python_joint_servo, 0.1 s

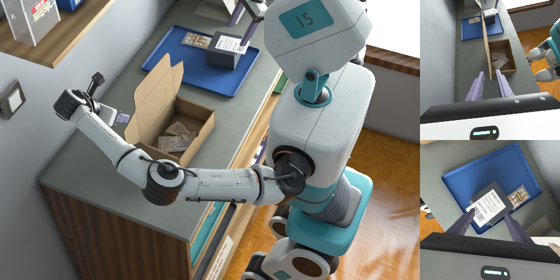R joints 101 81 -96 94 -81 75 -42, 492 -448 969, 31 19 -93, 79 -60 14, 89. L joints 116 41 -107 58 -37 89 -71, 561 209 1132, 0 -63 -78, -100 0 0, 34. Torso joints 344. Base. Camera -165 1031 2309, 30 -56 -77, -89 -46 -1
right.servo_j([1.770, 1.416, -1.667, 1.644, -1.415, 1.313, -0.731])
right.gripper.move(0.089)
left.servo_j([2.023, 0.720, -1.862, 1.013, -0.640, 1.555, -1.243])
left.gripper.move(0.034)
torso.move(0.344)
base.move(0.000, 0.000, 0.000)

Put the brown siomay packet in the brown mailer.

right.servo_j([1.812, 1.287, -1.754, 1.496, -1.430, 1.235, -0.504])
right.gripper.move(0.086)
left.servo_j([2.023, 0.719, -1.862, 1.009, -0.639, 1.557, -1.244])
